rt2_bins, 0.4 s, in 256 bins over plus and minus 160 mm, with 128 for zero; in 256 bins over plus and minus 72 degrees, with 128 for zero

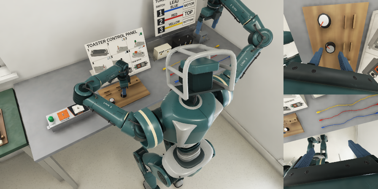R 336 -344 431, 0 0 -100, 0 -100 0, 110. L 443 129 65, 1 0 -100, 96 -27 1, 50. Base. Camera -277 458 1016, 52 -34 -78, -51 -86 4

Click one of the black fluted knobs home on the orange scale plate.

0 128 128 128 128 128 128 0 127 129 120 128 128 128 138 128 128 128
